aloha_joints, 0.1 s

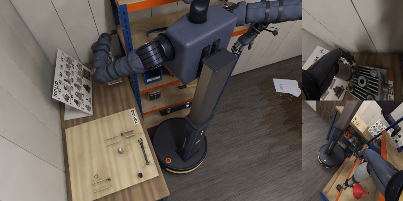R joints 72 143 -118 115 123 -70 -132, 17 -466 242, 0 0 -100, 13 99 0, 96, tips 15 -12 123, 21 106 124, 4 106 125, -13 107 122, -28 104 102. L joints 46 38 -55 85 21 -69 65, 645 269 190, 6 1 -100, -93 -37 -6, 29, tips 15 -25 125, 23 -69 125, 7 -68 125, -10 -40 66, -22 -40 59. Torso joints 931. Base. Camera -430 560 1135, 47 -30 -83, -59 -81 -4
[0.794, 0.657, -0.968, 1.479, 0.363, -1.212, 1.131, 0.30, 0.015, -0.025, 0.125, 0.023, -0.069, 0.125, 0.007, -0.068, 0.125, -0.010, -0.040, 0.066, -0.022, -0.040, 0.059, 1.257, 2.496, -2.056, 2.015, 2.155, -1.218, -2.301, 1.00, 0.015, -0.012, 0.123, 0.021, 0.106, 0.124, 0.004, 0.106, 0.125, -0.013, 0.107, 0.122, -0.028, 0.104, 0.102, 0.931, 0.000, 0.000, 0.000]

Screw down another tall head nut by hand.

[0.804, 0.500, -0.915, 1.374, 0.196, -1.515, 1.461, 0.30, 0.015, -0.024, 0.124, 0.023, -0.069, 0.125, 0.007, -0.069, 0.125, -0.010, -0.040, 0.066, -0.022, -0.040, 0.059, 1.257, 2.495, -2.056, 2.015, 2.156, -1.218, -2.300, 1.00, 0.015, -0.012, 0.123, 0.021, 0.106, 0.124, 0.004, 0.106, 0.125, -0.013, 0.107, 0.122, -0.028, 0.104, 0.102, 0.931, 0.000, 0.000, 0.000]
